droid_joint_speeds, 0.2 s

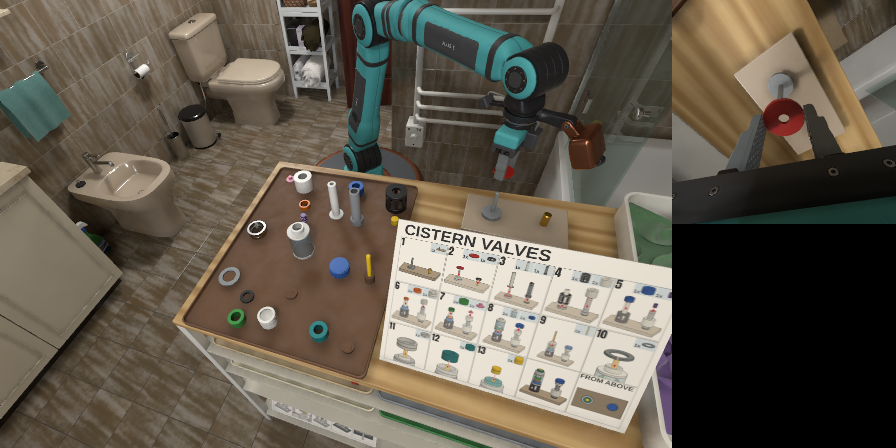R joints -19 10 79 0 91 -21, 721 222 170, 0 0 -100, -64 77 0, 43. Base. Camera 1304 -191 737, -67 2 -74, 15 98 -11

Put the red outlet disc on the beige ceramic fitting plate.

[0.01, 0.00, 0.07, 0.00, -0.07, -0.01, 0.71, 0.000, 0.000, 0.00]
